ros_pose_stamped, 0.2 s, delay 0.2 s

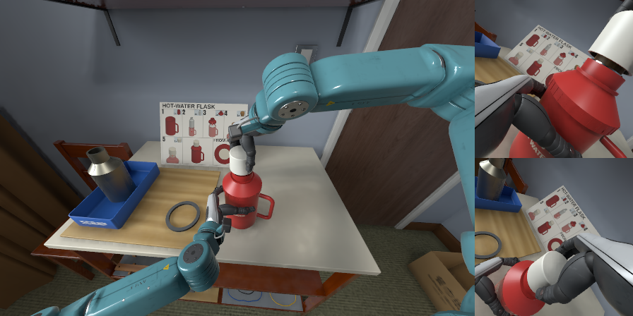R 480 -152 257, 0 1 -100, 100 9 0, 56, tips 15 11 124, 22 83 126, 4 82 125. L 483 -140 110, 35 -90 -27, -93 -36 -1, 96, tips 16 18 120, 22 -97 127, 5 -96 127. Base. Head -20 37. Camera 176 -29 511, 75 -27 -61, -34 -94 0
right_pose: {position: {x: 0.4798, y: -0.1524, z: 0.2571}, orientation: {x: -0.674, y: -0.739, z: -0.004, w: 0.002}}
right_gripper: {position: 0.0565}
right_thumb: {thumb_x: 0.0148, thumb_y: 0.0113, thumb_z: 0.1244}
right_index: {index_x: 0.0219, index_y: 0.0832, index_z: 0.1255}
right_middle: {middle_x: 0.0036, middle_y: 0.0822, middle_z: 0.1253}
left_pose: {position: {x: 0.4830, y: -0.1399, z: 0.1104}, orientation: {x: 0.656, y: -0.453, z: 0.499, w: 0.339}}
left_gripper: {position: 0.0960}
left_thumb: {thumb_x: 0.0158, thumb_y: 0.0185, thumb_z: 0.1201}
left_index: {index_x: 0.0216, index_y: -0.0971, index_z: 0.1267}
left_middle: {middle_x: 0.0045, middle_y: -0.0962, middle_z: 0.1266}
base: {forward: 0.0000, left: 0.0000, turn_left: 0.000}
head: {pan: -0.345, tilt: 0.654}

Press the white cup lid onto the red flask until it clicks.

right_pose: {position: {x: 0.4845, y: -0.1533, z: 0.2522}, orientation: {x: -0.673, y: -0.736, z: 0.052, w: 0.051}}
right_gripper: {position: 0.0416}
right_thumb: {thumb_x: 0.0171, thumb_y: 0.0447, thumb_z: 0.1173}
right_index: {index_x: 0.0210, index_y: 0.0605, index_z: 0.1223}
right_middle: {middle_x: 0.0039, middle_y: 0.0706, middle_z: 0.1233}
left_pose: {position: {x: 0.4832, y: -0.1400, z: 0.1097}, orientation: {x: 0.657, y: -0.452, z: 0.498, w: 0.340}}
left_gripper: {position: 0.0857}
left_thumb: {thumb_x: 0.0129, thumb_y: 0.0035, thumb_z: 0.1231}
left_index: {index_x: 0.0198, index_y: -0.0741, index_z: 0.1286}
left_middle: {middle_x: 0.0043, middle_y: -0.0794, middle_z: 0.1257}
head: {pan: -0.343, tilt: 0.654}
